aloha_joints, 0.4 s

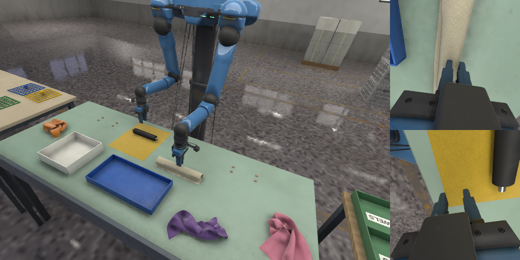R joints 14 -23 114 0 -91 -104, 283 -265 51, 0 0 -100, 100 0 0, 32. L joints -5 15 75 0 -90 -85, 526 177 54, 0 0 -100, -100 0 0, 12. Torso joints 790. Base. Camera 1198 520 824, -75 -31 -58, -42 90 8
[-0.088, 0.263, 1.312, -0.002, -1.573, -1.485, 0.13, 0.242, -0.409, 1.996, 0.003, -1.584, -1.810, 0.34, 0.790, 0.000, 0.000, 0.000]

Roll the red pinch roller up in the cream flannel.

[-0.084, 0.323, 1.221, -0.002, -1.543, -1.489, 0.13, 0.240, -0.408, 1.995, 0.003, -1.585, -1.808, 0.34, 0.790, 0.000, 0.000, 0.000]
